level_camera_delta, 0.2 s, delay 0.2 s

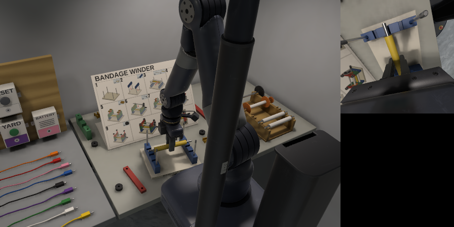R 28 779 861, 0 100 0, 36 0 -93, 17. Base. Camera 851, 2 59 81, 100 -4 0

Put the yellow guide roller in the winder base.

R502500501500500500483 B500500500
